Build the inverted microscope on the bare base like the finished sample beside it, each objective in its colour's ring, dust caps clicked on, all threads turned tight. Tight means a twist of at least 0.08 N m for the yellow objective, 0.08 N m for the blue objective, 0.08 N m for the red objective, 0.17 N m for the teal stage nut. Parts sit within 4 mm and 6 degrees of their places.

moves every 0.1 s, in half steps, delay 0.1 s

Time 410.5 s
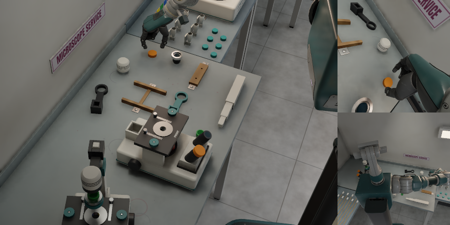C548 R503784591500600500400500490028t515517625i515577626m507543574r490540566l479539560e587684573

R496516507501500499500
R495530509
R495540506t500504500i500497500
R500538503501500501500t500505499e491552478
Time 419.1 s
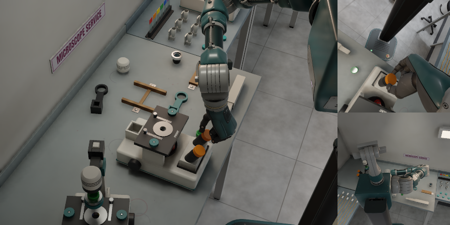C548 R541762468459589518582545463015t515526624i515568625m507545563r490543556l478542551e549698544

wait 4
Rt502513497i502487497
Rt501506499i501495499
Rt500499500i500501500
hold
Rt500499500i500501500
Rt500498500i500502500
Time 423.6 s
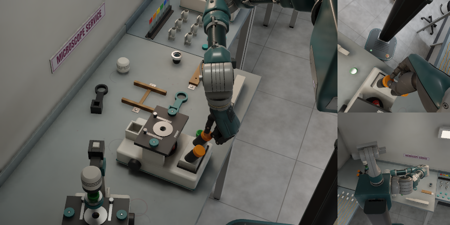C548 R543760467458589518581545464000t516535624i517553624m507543574r490540566l479539560e549698544

R492510503t500511497i501495498
R496496502t500510498i501496499m500500497r500500497l501500497
R504482498t500499501i499508503m499500503r500500502l500500502
R510474495t500497501i499507502r500500502l500500502
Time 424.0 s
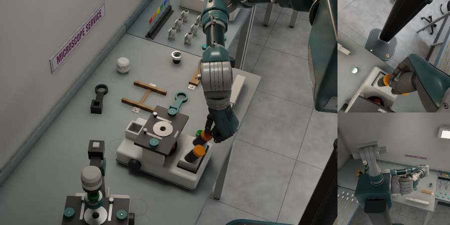C548 R542759467459589518581545464000t515539624i517551624m507543571r490540562l479539556e549698544

R510478495i499505501r500500502
Rr500500502l500500501
hold
hold
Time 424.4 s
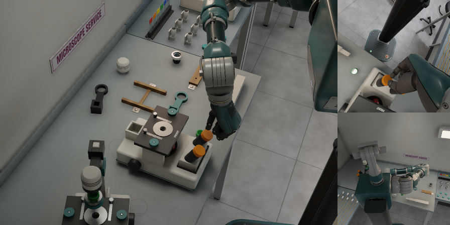C548 R543756467459589518582545463000t515536624i516557625m506543575r490540566l479539559e548697544

R501502499
R501504499
R501498499
R503492497
R504490496
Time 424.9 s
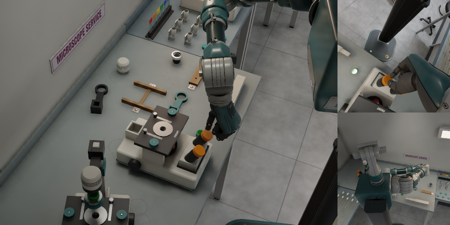C548 R543756467459589518582545463000t515536624i516557625m506543575r490540566l479539559e548697544

hold
hold
R501500499
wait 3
R501502499
hold
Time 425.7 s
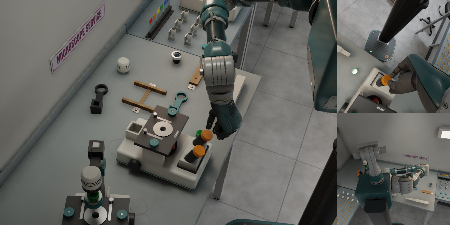C548 R543755467459589518582545463000t515536624i516557625m506543575r490540566l479539559e548696544

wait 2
Rt500498501i500503501
Rt499488502i499514503m500501511
Rt499473502i502523503m499510531
Rt500464500i506537499m499538546
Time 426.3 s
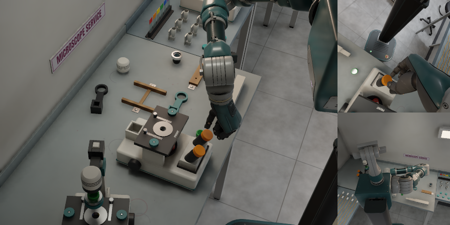C548 R543755467459589518582545463011t515529626i516567628m506543582r490540566l479539559e548697544

Rt501465497m501559536
Rt501477496i506521496m502550516
Ri503511497m501524502
Rm500508499
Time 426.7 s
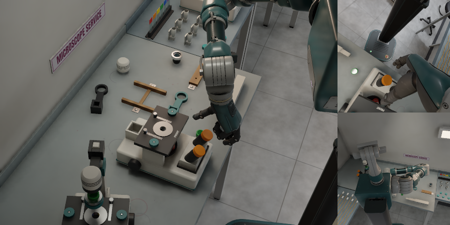C548 R543755467459589518582545463096t515490624i523602625m506602626r490540566l479539559e548697544

hold
R503498500t500508501i500492501m500496500
R506496508501502501500t500514501i500486501m500490500
R511492521503506503500t500515501i500486501m500488500
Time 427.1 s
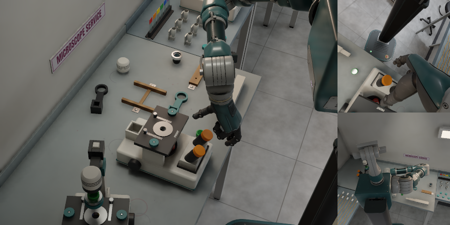C548 R543755467459589518582545463093t515493624i524600625m506602625r490540566l479539559e548696544

R515482536506518503500t499513500i500488500m500488500
R517472546509530505500t499513500i500488500m500488500
R516466550512544508500t500513500i500489500m500488500
R513468551514552511500t500505500i500495500m500488500
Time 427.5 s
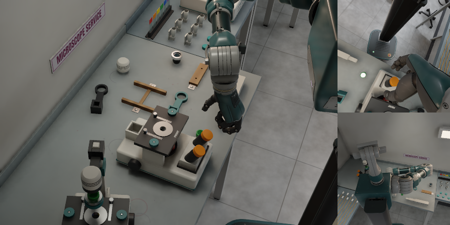C548 R546751476460587528574549454058t515511624i524582625m506586625r490540566l479539559e552694550

R507476548513558512500t500503500i500495500m500495500
R506482544510560512500t500502500m500496500
R504490539506560514500t500499500i501500500m500499500
R504494537506560514500t500504500i500498500m500496500r500500499
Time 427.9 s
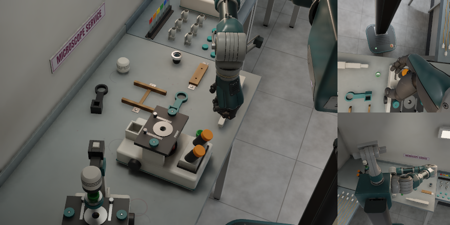C548 R548746487469581549546558433046t515516624i524576625m506577625r490540566l479539559e558691556

R502500535506560514500t500502500i500499500m500499500r500501500
R501504534505560515500t500506499i499496499m500497499r500500499
R500508533503560514500t500501500i500501500m500501500r500500501
R501510534502560516500t500499500i500501500
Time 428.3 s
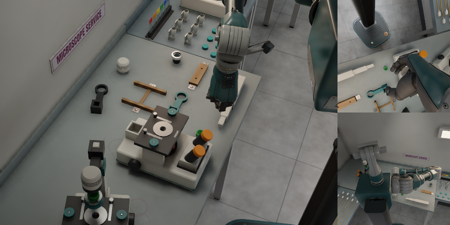C548 R549746495484577562508563423040t515519624i523574625m506575625r490540566l479539559e565691562

R501514534502558516500
R504516534502558516500
R502520535500560517500
R504522537502560518500r500500499
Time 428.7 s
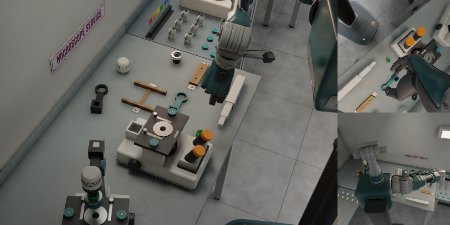C548 R549749503503576565470563428043t515518624i524576625m506576625r490540567l479539559e573690566

R505524538502558518500
R507524539502558521500
R510526542502558521500
R513528545502556524500e547482520
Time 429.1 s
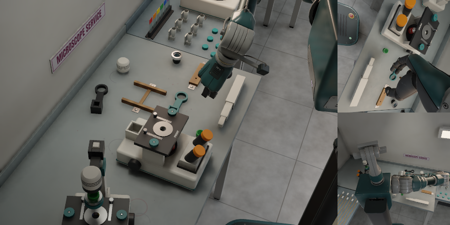C548 R551754511519577561435557449043t515518624i524576625m506576625r490540566l479539559e583690570

R516528548502556524500
R518528548502556527500
R524530547501554528500
R528528546502552530500
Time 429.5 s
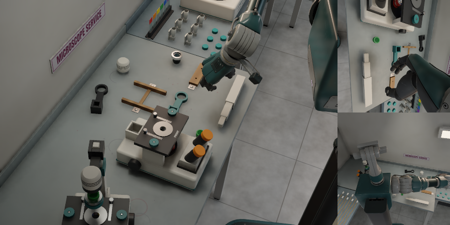C548 R555760521528580552412544480043t515518624i524576625m506576625r490540566l479539559e592687574

R530526544501550531500
R531526540500546533500
R534526534498542531500
R536528529495540531500
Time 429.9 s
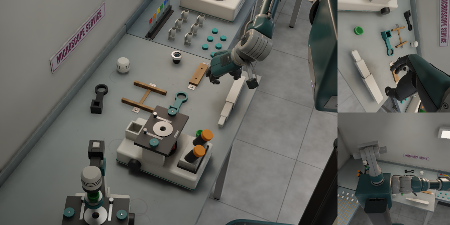C548 R561766530526587543403523512043t515518624i524576625m506576625r490540566l479539559e601684576

R536534520495536531500
R534542513494532530500
R527552503492524523500
R517554500495516514500
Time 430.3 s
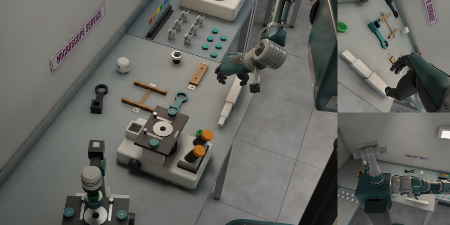C548 R567774534516593534406504534043t515518624i524576625m506576625r490540566l479539559e607684576

R508544497499508507500
R504528498500502503500
R501514499
hold
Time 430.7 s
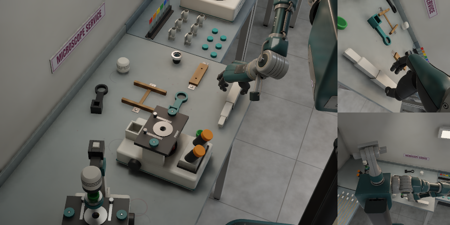C548 R569782534513594532408500539043t515518624i524576625m506576625r490540566l479539559e607689574

hold
hold
R501508501
R502520504
R503536503500498500500e493512496
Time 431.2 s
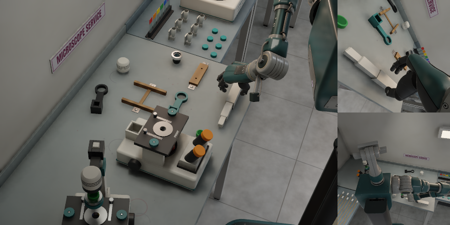C548 R569784534513594532408500539043t515518624i524576625m506576625r490540566l479539559e607690574

R501544501t500503500i500498500m500497500
R500540500t500505500i500496500m500495500
R501526499i500496500
R503512497t500506499m500498499
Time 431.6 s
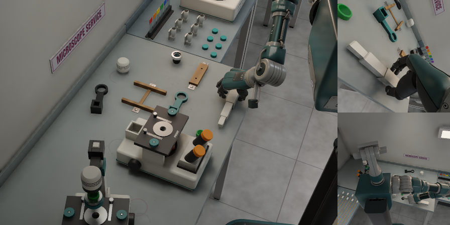C548 R569792535513594532407500538037t515521624i524573625m506572625r490540566l479539559e606694573

R501504499t500501500m500499500
Rt500505499i500497499m500497499
Rt501511498i499494499m500493499r500500497l500500497
Rt500502500i500497500m500497500r500500501l500500501
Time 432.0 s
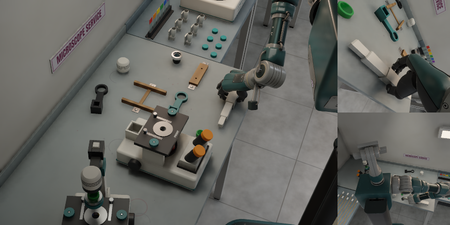C548 R569793535513594532407500538029t515526624i523570625m506569625r490540566l479539559e605695572

Rt500498501i500502501m500501501r500500501
Rt501507499i500498500m500497499r500501500l501500500
Rt502518495i499493498m500493497r500500497l501500497
Rt502522493i499490497m500490496
Rm500490496r500500497l501500497
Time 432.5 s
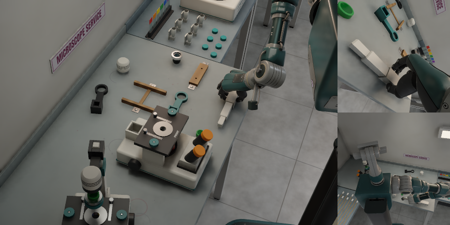C548 R569793535513594532407500538026t515528624i523569625m506568625r490540564l479539558e605695572

Rt501521493i499489497m500488496r500500497
Rr500500497l500500498
Rr500500497l500500498
Rl500500498
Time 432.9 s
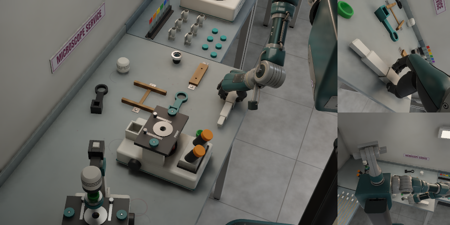C548 R569793535513594532407500538025t515528624i523568625m507568625r491540561l479539555e605695572

Rr500501497l500501498
Re514500500
Re527504498
Rr499501499l500501499e537506496
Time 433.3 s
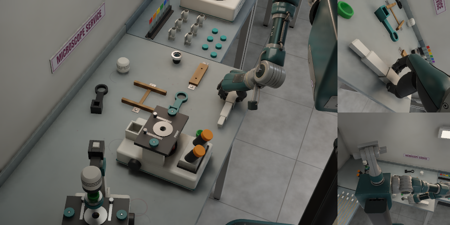C548 R569793535513594532407500538025t515528624i523568625m507568625r491541557l479540552e606695572

Re538508495
Re538508495
Rr500502499l500501499e538506495
R499498499e541508492
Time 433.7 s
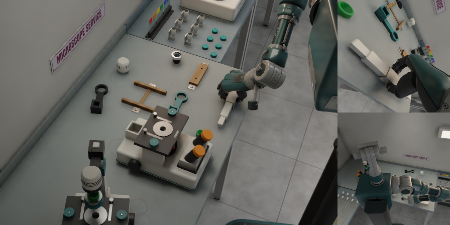C548 R569793535513594532407500538025t515528624i523568625m507568625r490541557l478541551e614697571

Re541508489
Re542510487
R500498497e543510486
Re546512483
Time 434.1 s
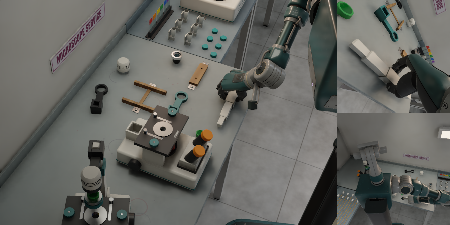C548 R569793535513594532407500538025t515528624i523568625m507568625r490543556l478542551e622699569

R500498497500500503500e549512480
Re550514476
R499498499e554516472
Re557518466
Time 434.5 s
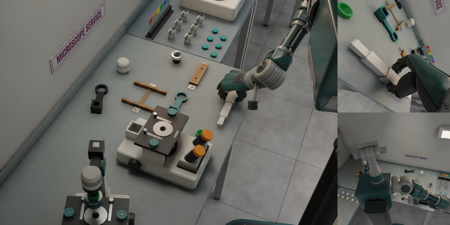C548 R569793535513594532407500538025t515528624i523568625m507568625r490543556l478542551e632702564

Re557518460
Re559520454
R500492497e544512465
R500482497e522498488
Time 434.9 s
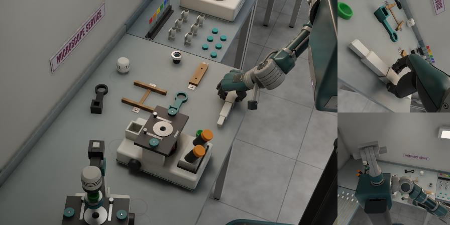C548 R569793535513594531408500538025t515528624i523568625m507568625r490543556l478542551e643707556

R497466500501498496500
R495452506501496487500
R496446504496494475500
R499454501492492465500
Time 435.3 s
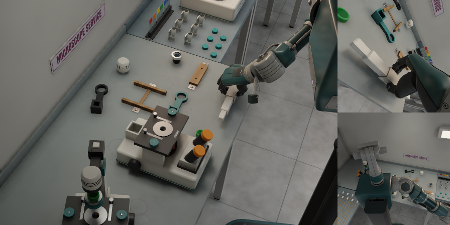C548 R569785536518593532407505536025t515528624i523568625m507568625r490543556l478542551e645705557

R505464494486488459500
R511470486480486460500
R515470473473486461500
R515468464469486466500
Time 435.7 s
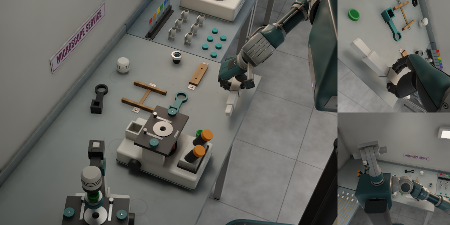C548 R571778534540589524410534527025t515528624i523568625m507568625r490543556l478542551e636698565

R514466453464486469500
R513464446458488474500
R510460440454490482500
R507456435453492486500
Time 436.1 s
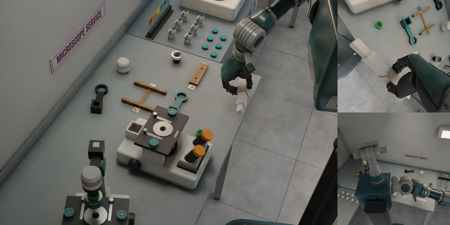C548 R574771525556583505417555506025t515528624i523568625m507568625r490543556l478542551e629692570

R499452431452494493500
R492448427450498497500
R487444427451500503500
R480440428449504507500
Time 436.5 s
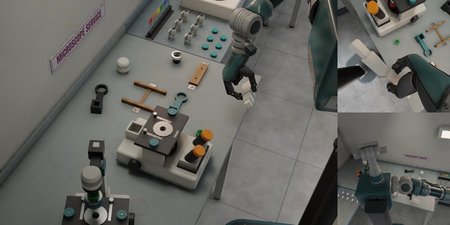C548 R574761510559578480419557484025t515528624i523568625m507568625r490543556l478542551e626684574

R471438432451508511500
R466436435454512514500t503521494i499490498m499488496
R460434440455514518500
R453432448457518520500
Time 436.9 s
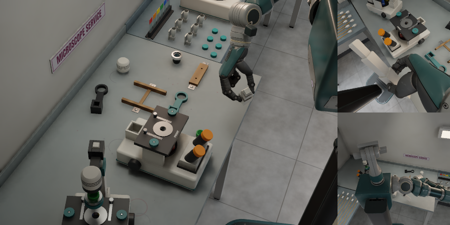C548 R567748496550572452414541471025t515528624i523568625m506568625r490543556l478542551e628683573

R446434455461522521500
R439434462464528521500
R434438474468532522500
R432442482472534521500
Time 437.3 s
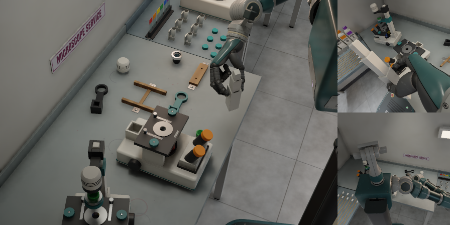C548 R555735487530562427404520478025t515528624i524568625m506568625r490543556l478542551e634692569

R435452491476534516500
R440462496482530513500
R448474503488526510500
R453480506490524507500
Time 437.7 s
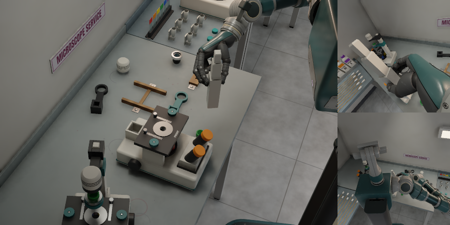C548 R541725486505552415400507498025t515528624i523568625m506568625r490543556l478542551e637700563

R442486509492528506500
R423488512490534507500
R403494513490536507500e465584450
R394502510492534506500
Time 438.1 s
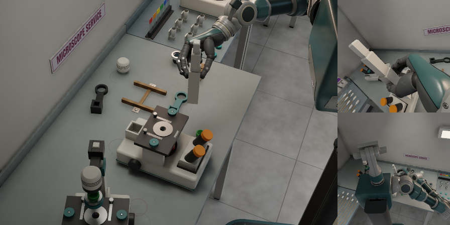C548 R527722488485546412402502518025t515528624i523568625m506568625r490543556l478542551e634709559

R390514500492530506500t504522492
R391524490490524507500
R400540480490516507500
R410556476490512507500
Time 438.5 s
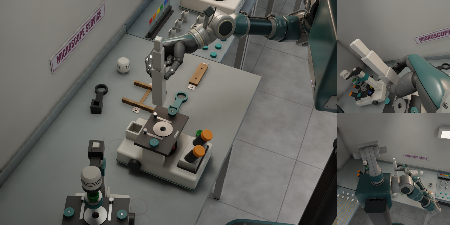C548 R503726488467539414407500536025t516528624i524568625m506568625r490543556l478542551e621727545

R433568478493508504500
R460574484497506503500
R484562493499504501500t502521493
R497544497
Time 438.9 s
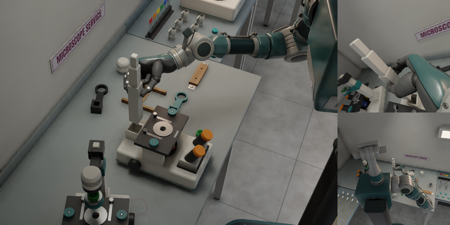C548 R491740484462534414408499540025t516528624i524568625m506568625r490543556l478542551e612735536

R501522499
hold
hold
hold
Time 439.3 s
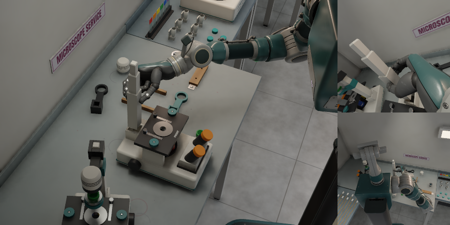C548 R490744484461534414409499541025t515528624i524568625m506568625r490543556l478542551e612735536

R503498497
hold
hold
R503496497
hold
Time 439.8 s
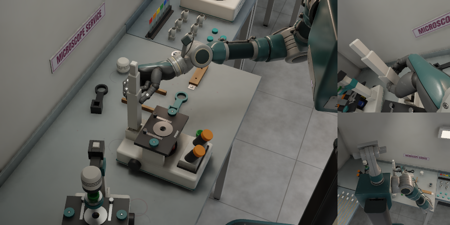C548 R490744484461534414409499541025t515528624i524568625m506568625r490543556l478542551e612735535

hold
R503498497
R503500497501502501500
R504504498
R504506501501502501500
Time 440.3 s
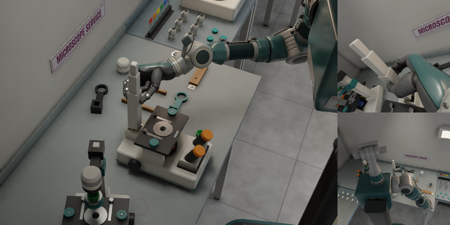C548 R491744484461534415409499541025t515528624i524568625m506568625r490543556l478542551e612735535

R503508500
R501508499
R503508497
R501506499
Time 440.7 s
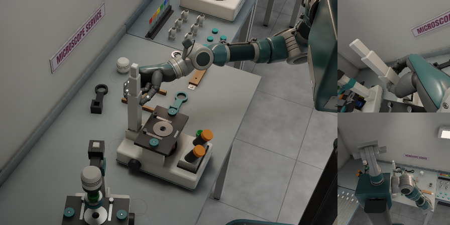C548 R491746484460534415409498542025t515528624i524568625m506568625r490543556l478542551e613735535

R503506497
R503504497
R503504497
R501504499
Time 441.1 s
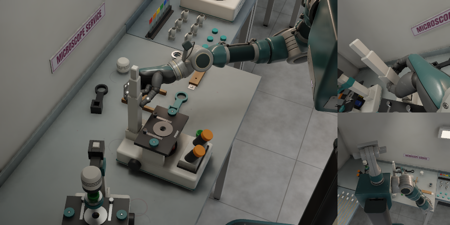C548 R491748484460534415409498542025t515528624i524568625m506568625r490543556l478542551e613735535

R501506499
R501508499
R501508499
R503508497
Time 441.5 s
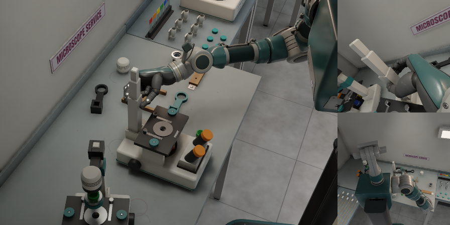C548 R491750485460534415409498542025t515528624i524568625m506568625r490543556l478542551e613735536

R503508497
R503508497
R501508499
R501508499
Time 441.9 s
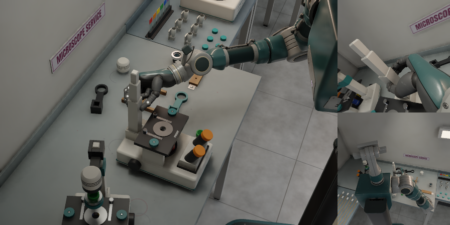C548 R491752484460534415409498542025t515528624i524568625m506568625r490543556l478542551e612735536

R501508499
R503508497
R503508497
R501508499
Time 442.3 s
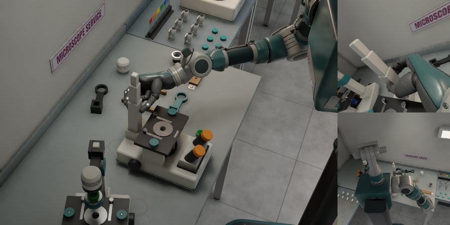C548 R491754484460534415409498542025t515528624i524568625m506568625r490543556l478542551e612734537

R501508499
R501510499
R503510497
hold
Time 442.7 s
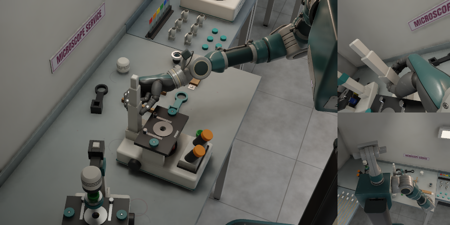C548 R491756485460534415409498542025t516528624i524568625m506568625r490543556l478542551e611733538

R503502497
R501498496
hold
hold
R501498499
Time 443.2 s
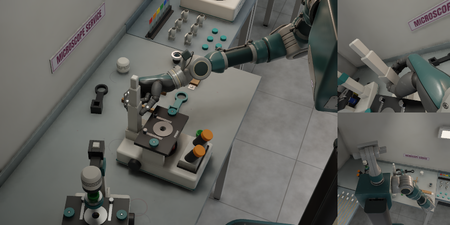C548 R491756485460534415409498542025t516528624i524568625m506568625r490543556l478542551e611733538

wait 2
Rt500512497i500494499m499493498
Rt500501500i500499500m500499500
Rt500499500i500501500m500501500
Rt500499500i500502500m500502500
Rt500499500i500502500m500502500
Rt500498500i500503500m500503500
Ri500501500m500501500
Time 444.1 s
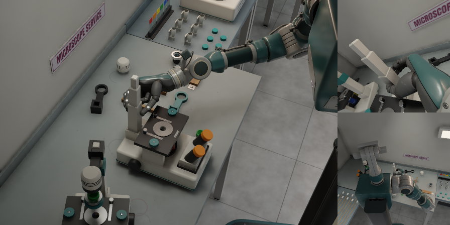C548 R491756485460534415409498542030t516526624i524570626m506570625r490543556l478542551e611733538

hold
R503496500t500495500i500503500m500503500r500499502l500499501
R506490505r500498506l501498505
R512480517t500495500i500503500m500504500r500499504l500498504
R518468528t500495500i500504500m500504500r500497504l501498506
